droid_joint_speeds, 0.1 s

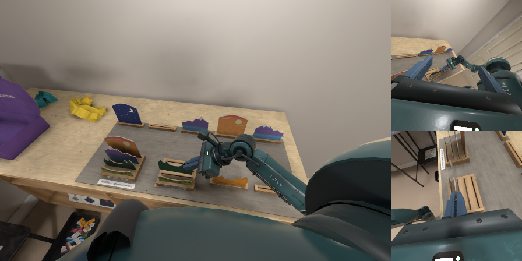R joints -4 30 -16 124 -126 65 -32, 381 -103 121, 37 66 -65, 87 -49 0, 2. L joints 54 52 -10 110 -57 82 0, 398 178 524, 11 -94 -32, -88 -24 40, 110. Torso joints 477. Base. Head -21 47. Camera 104 -28 605, 64 -24 -73, -35 -94 0

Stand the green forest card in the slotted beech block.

[-0.01, 0.00, 0.00, -0.01, 0.00, -0.02, -0.02, 1.00, 0.00, 0.00, 0.01, 0.01, 0.00, 0.00, 0.00, 0.00, 0.000, 0.000, 0.000, 0.00, 0.00, 0.00]
